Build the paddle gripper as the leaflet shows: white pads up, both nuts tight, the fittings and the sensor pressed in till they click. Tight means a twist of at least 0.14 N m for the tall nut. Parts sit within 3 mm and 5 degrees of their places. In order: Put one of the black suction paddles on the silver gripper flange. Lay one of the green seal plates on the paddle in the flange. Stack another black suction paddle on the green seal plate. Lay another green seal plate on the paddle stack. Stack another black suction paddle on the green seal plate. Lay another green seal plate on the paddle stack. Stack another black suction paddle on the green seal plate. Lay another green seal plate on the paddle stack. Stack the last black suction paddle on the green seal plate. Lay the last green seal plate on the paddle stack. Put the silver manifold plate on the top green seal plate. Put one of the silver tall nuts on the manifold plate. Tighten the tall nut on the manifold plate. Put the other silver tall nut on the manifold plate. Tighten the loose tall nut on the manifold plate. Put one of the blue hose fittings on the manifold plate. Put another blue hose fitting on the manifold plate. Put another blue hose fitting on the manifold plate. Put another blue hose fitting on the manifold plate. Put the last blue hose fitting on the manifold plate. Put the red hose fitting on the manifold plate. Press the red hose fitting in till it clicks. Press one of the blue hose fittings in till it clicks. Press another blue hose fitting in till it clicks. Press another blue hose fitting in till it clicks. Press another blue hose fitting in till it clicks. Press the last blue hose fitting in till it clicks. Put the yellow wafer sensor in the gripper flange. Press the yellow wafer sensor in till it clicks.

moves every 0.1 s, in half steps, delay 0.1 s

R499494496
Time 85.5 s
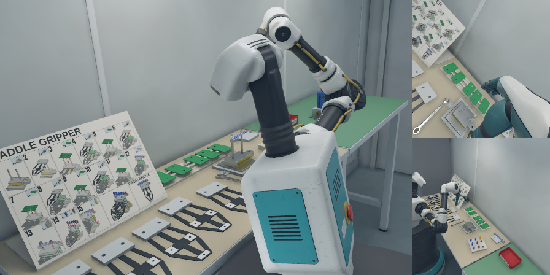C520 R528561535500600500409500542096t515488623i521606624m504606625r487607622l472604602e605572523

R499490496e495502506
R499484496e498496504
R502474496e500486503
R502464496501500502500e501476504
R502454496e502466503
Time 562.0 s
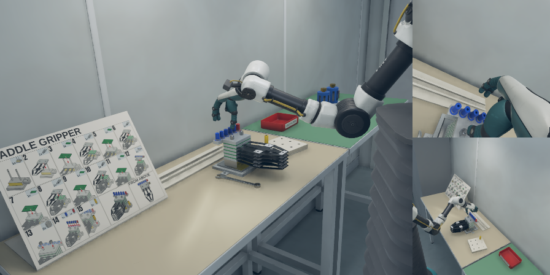C520 R514595557484598510440483578065t515509625i524590625m506588625r490540567l478539560e605583507

R570506558489512509500t500510500i500488500m500488500
R568510559489514509500t500507500i500488500m500488500
R567514557487514510500t500502500i500495500m500495500
R564518554486512508500t500503500i500495500m500495500
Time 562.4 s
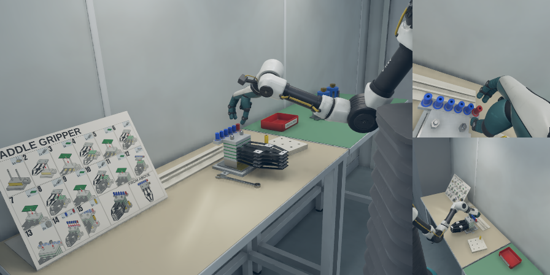C520 R526596569479598504448485584036t515523625i524574625m506573625r490540567l478539560e620584521

R564522554488512507500t500502499i500499500m500499500r500500499l501500499
R564528554486512505500t501509498i500495499m500495499r500500498l501500498
R563532552486512505500t500503500i500499500m500498500r500500499l501500500
R562536551486512505500t501508498i500496499m500496498r500500498l500500499
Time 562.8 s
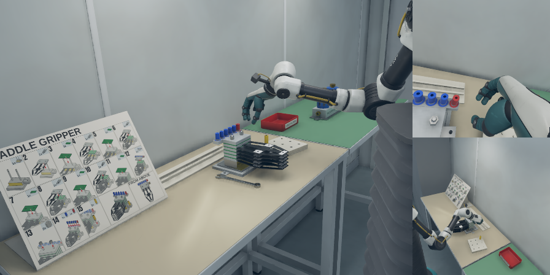C520 R539601580474596497456490589027t515527624i524569625m506569625r490540566l479539559e638578536

R559540548488512504500t499496501i500500501m500501501r500500501l500500501
R552544541489510506500
R542546535491508505500
R532546526492506503500m500501500
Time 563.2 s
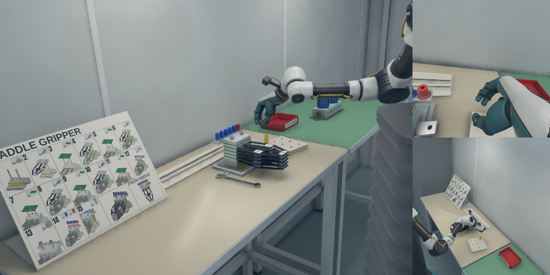C520 R550610589470595491463497593025t515528624i524568626m506567625r490540566l479539559e652569546

R521540517496506501500t500499500
R509530505
R503520500
R500510497500500500500
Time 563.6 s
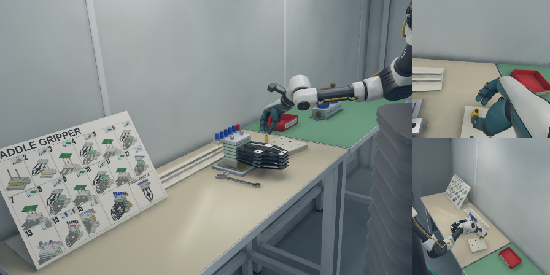C520 R554618593468594489466500594028t515526624i524568626m506568625r490540566l479539560e655568546

hold
hold
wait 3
R499498498
hold
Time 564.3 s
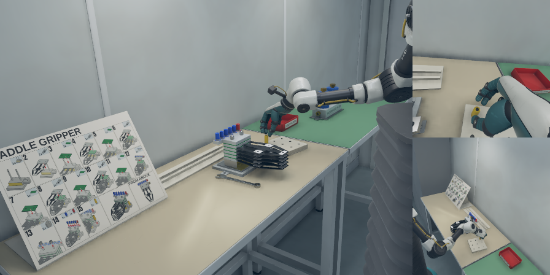C520 R555620593468594488466500594028t515525624i524568626m506568625r490540566l479539560e654569545

hold
R499496498
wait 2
R499504498
R498510497
R499518496
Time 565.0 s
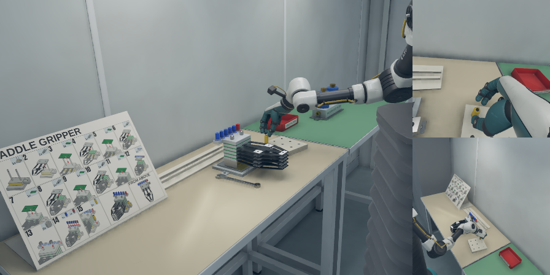C520 R554620593468594488466500594028t515525624i524568626m506568625r490540566l479539560e654569545

R499520496500498500500
R500518497
R499510498
hold
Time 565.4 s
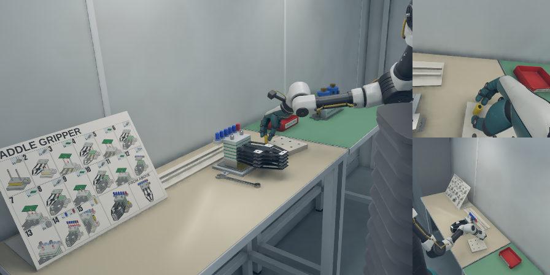C520 R554624593468594488465500594028t515525624i524568626m506568625r490540566l479539560e653572543

hold
hold
Rt500505500i500494500m500495500
hold
Rt500505500i500493500m500495500
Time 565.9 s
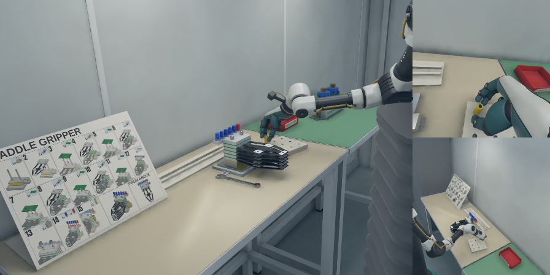C520 R554625593468594488465500594023t515528624i524565626m506566625r490540566l479539560e652572542

Rt500504500i500493500m500495500
Rt500504500i500493500m500495500
Rt500504500i500493499m500495500
Rt501500500i500493499m500494500
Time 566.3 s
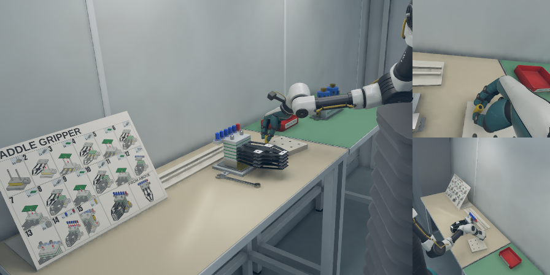C520 R554625593468594488465500594011t515532625i524557626m506560626r490540566l479539560e652572542

Rt501504499i499496499m500498499
Rt501513496i498495498m500496497r500500498l500500498
Rt502522493i498493497m500494496r500500497
Rt502522492i498491496m499492496l501500497
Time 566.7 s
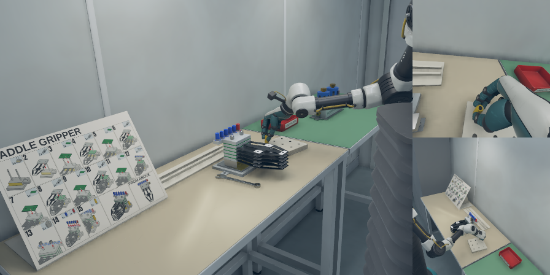C520 R554625593468594488465500594008t515533624i524555626m506558625r490540565l479539559e652572542

Ri498489496m499490496r500500497
Rt502519493m499489495r500500497l501501497
hold
Rr499500497l500500498
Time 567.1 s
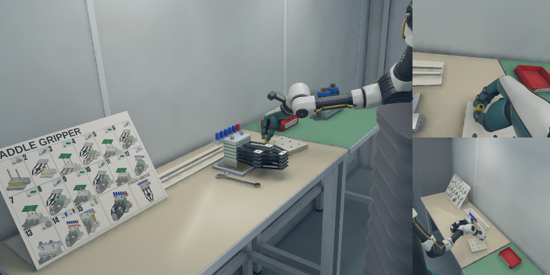C520 R554625593468594488465500594006t515535624i525554626m506559625r491540561l479540555e652572542

R500494497l500500498
R500482497r500501497l500500498
R496466495
R485454481500502500500t503518493r500501498l500501498
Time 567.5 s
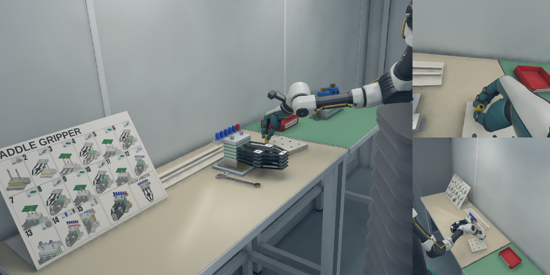C520 R554623593468594488465500594006t514535624i525554626m506559625r490540558l479540553e653572543

R471448462500504500500
R448452432500508500500
R429464408500510500500r500501499l500501499
R424480402500510500500
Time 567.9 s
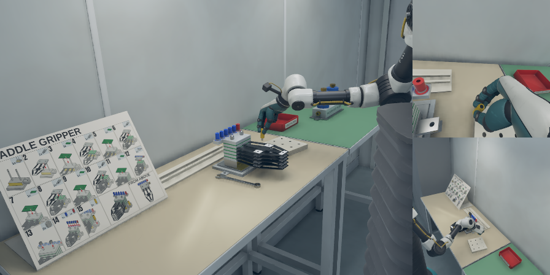C520 R548614584468594489469500595005t515536623i524552625m506559625r490541557l478541551e650573542

R431494414500510500500
R453510443i497492497m500488494r499502499
R476520468
R494516489
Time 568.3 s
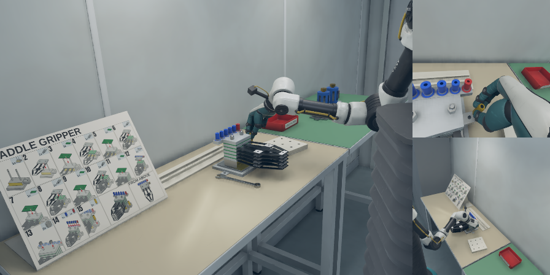C520 R536614570467594491474500597005t515536623i524553625m505559625r490543556l478542551e634585524

R500506497
hold
hold
R499496496
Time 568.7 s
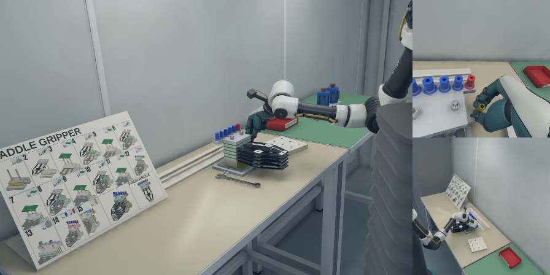C520 R535616569467594491474500597005t515536623i524553626m505559625r490543555l478542551e633586521

hold
R499496498502500499500
R498498497505500496500
R496498495506500495500
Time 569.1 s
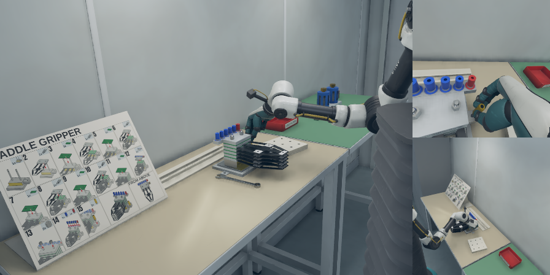C520 R535616569468594491474500597005t515536623i524553626m505559625r490543555l478542551e632586521

R497500492507502492500
R495500494508502491500
R494500492508500491500
R494500492510500493500
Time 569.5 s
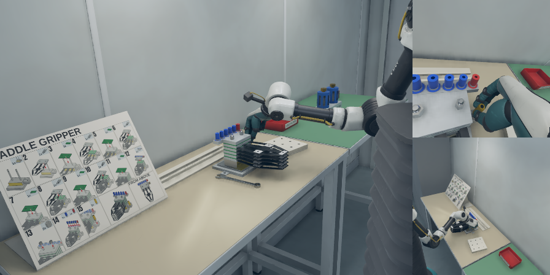C520 R534617568472596496475496597005t515536623i524553626m505559625r490543555l478542551e629587518

R494500492508500494500
R495502494507500492500t502517494i498491496m500487494
R496504495
R500506497
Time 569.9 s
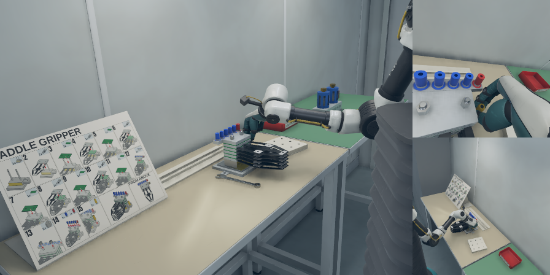C520 R533618568477597501474493596005t515536624i524553625m506559625r490543555l478542551e626588514

R502508499
R503508498
R500496497
hold
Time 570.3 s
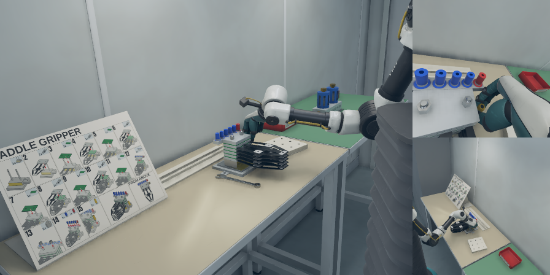C520 R533619568477597501474492596005t515536624i524552625m506559625r490543555l478542551e625588514

R499496498
hold
hold
hold
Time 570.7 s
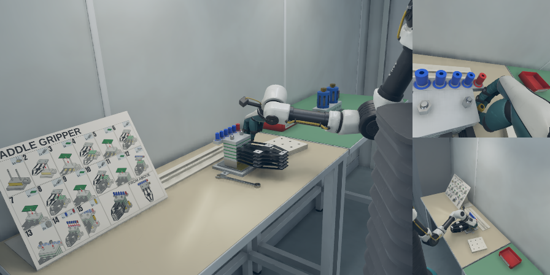C520 R533618568477597501474493596005t515536624i524552625m506559626r490543555l478542551e625588514

R503494498
R502492499
R505490504
R508488507
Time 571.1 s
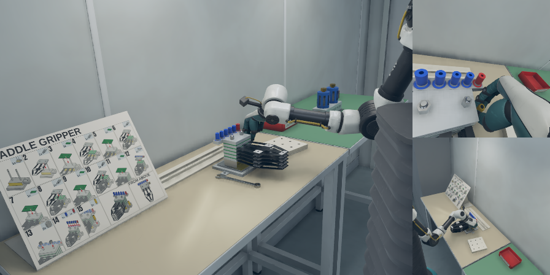C520 R534618568477597501474493596005t515536624i524552625m506559626r490543555l478542551e625588514

hold
hold
hold
hold
R499498496500500497500
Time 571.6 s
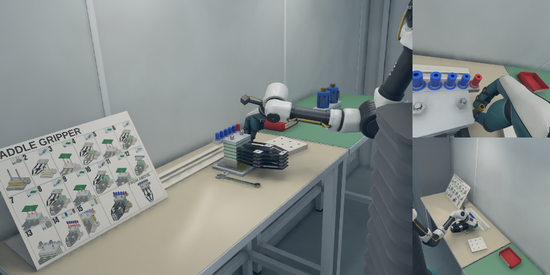C520 R535617569477597501474493596005t515536624i524552625m506559626r490543555l478542551e626588515

R495500494
R494500492499500496500
R495500494499500496500
R496502495499500496500
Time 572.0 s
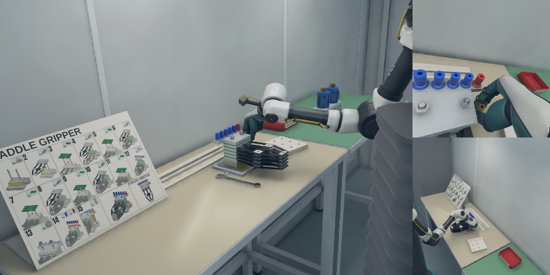C520 R534618568480598501474494596005t515536624i524552625m506559626r490543555l478542551e624588514

R500506497t502517494i497493497m500486493
R500508497
R502508499
R500508497m498488494
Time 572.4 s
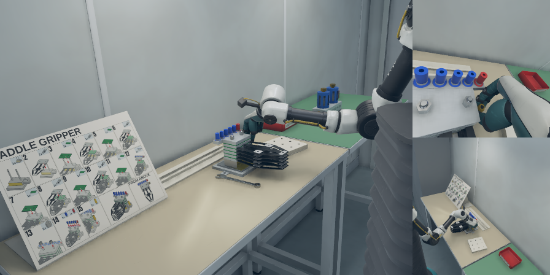C520 R534619568481598500474495596005t515535624i524553625m507559626r490543555l478542551e623588514

R500508497
R500508497t501511497i499495498m499490495
R500506497m500489494
R500504497t501512496
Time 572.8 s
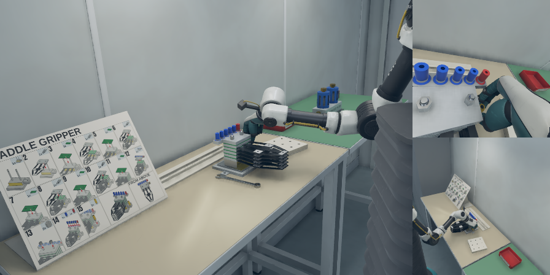C520 R533621568481598501474494596005t515535624i524553625m506559625r490543555l478542551e623588513

R500496497t502514495i498494498m500488494
hold
hold
hold
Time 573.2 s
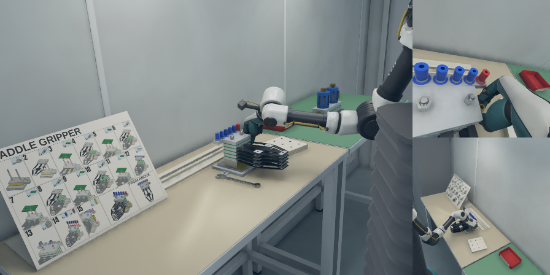C520 R533621568481598500474495596005t515535624i524552625m506559625r490543555l478542551e623588513

hold
hold
R502494499t500507498i499497499m500494498
Rt499500500i500499500m500499500
